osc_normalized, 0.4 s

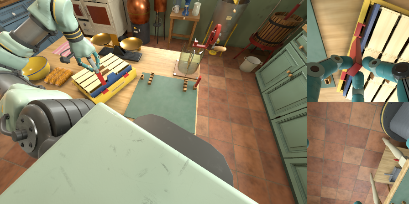R 290 -459 1138, 0 0 -100, 0 100 0, 142, tips 0 -82 147, 71 41 147, -71 41 147. L 268 507 1041, 0 0 -100, -66 75 0, 16, tips 0 16 146, 15 -9 146, -13 -7 146. Base. Head 32 59. Camera 80 36 1402, 43 27 -86, 53 -85 0

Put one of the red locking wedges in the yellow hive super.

[0.000, 0.000, 0.000, 0.000, 0.000, 0.000, -1.00, 0.000, 0.000, 0.000, 0.000, 0.000, 0.000, 0.000, 0.000, 0.000, -0.076, 0.031, -0.037, -0.011, 0.008, 0.194, 0.83, 0.000, 0.000, 0.000, 0.000, 0.000, 0.000, 0.000, 0.000, 0.000, 0.000, 0.000, 0.000, 0.000, 0.000]
